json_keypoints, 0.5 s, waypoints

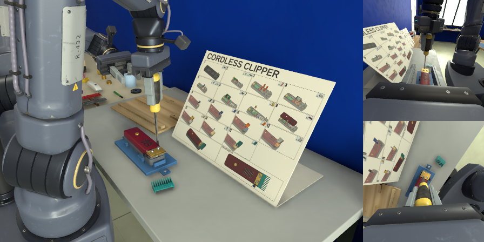R 343 -63 203, 1 0 -100, -85 -53 -1, 29. L 355 103 215, 0 -97 -26, -100 0 0, 42. Base. Camera 17 -665 469, 50 74 -44, 82 -57 -3
{"right": {"points": [342.6, -62.9, 323.0, 364.2, -49.8, 203.1, 322.8, -75.6, 202.8]}, "left": {"points": [354.2, 218.5, 245.9, 324.0, 102.5, 214.7, 385.6, 102.8, 214.8]}, "base": [0.0, 0.0, 0.000]}

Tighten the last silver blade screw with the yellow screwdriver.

{"right": {"points": [345.0, -59.8, 323.3, 344.0, -44.2, 203.3, 346.4, -75.9, 203.4]}, "left": {"points": [354.4, 218.5, 245.8, 324.1, 102.5, 214.5, 385.7, 102.8, 214.6]}}
